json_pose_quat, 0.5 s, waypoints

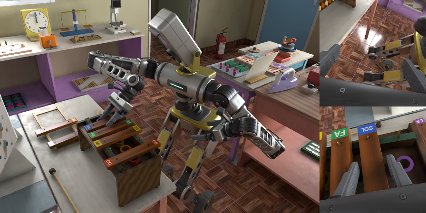R 473 -102 960, 72 -18 -68, -24 -97 0, 50. L 245 239 959, -1 -85 -52, -100 -1 3, 110. Base. Camera 1016 625 1599, -66 -53 -53, -64 77 4
{"right": {"position": [0.473, -0.102, 0.960], "rotation": [0.049, 0.909, -0.109, 0.400], "gripper": 0.050}, "left": {"position": [0.245, 0.239, 0.959], "rotation": [0.354, 0.625, -0.610, 0.335], "gripper": 0.110}, "base": [0.000, 0.000, 0.000]}

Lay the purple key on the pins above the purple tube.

{"right": {"position": [0.486, -0.141, 1.000], "rotation": [0.047, 0.909, -0.105, 0.401]}}
